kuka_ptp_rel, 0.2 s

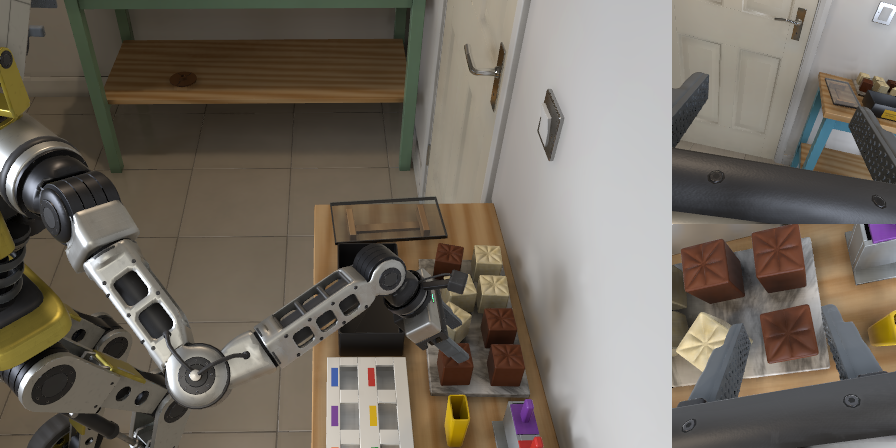R joints -14 61 35 92 -138 73 30, 387 -671 911, 44 -44 -78, -71 -70 0, 57. L joints -4 36 63 131 -67 83 -25, 321 337 1141, 74 -67 -7, -67 -74 -1, 110. Torso joints 382. Base. Camera -260 -1007 1811, 54 50 -68, 68 -73 0

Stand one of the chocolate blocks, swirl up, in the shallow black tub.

R: PTP_REL {A1 0.78, A2 -0.51, A3 -2.29, A4 -1.64, A5 -0.70, A6 -2.25, A7 0.15}
